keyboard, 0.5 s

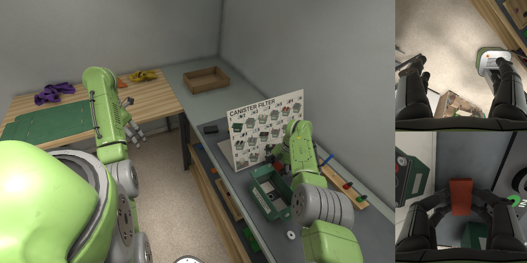R 368 720 427, 0 100 0, 60 0 -80, 36, tips 19 -26 146, 18 27 146, -18 26 147, -18 -26 146. L -289 536 462, 0 100 0, 89 0 -46, 126, tips 18 74 147, 18 -74 147, -18 -74 147, -18 74 147. Base. Camera 1556, 0 74 67, 100 0 0

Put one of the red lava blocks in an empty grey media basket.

R> s1 x15 ring 0 1 0
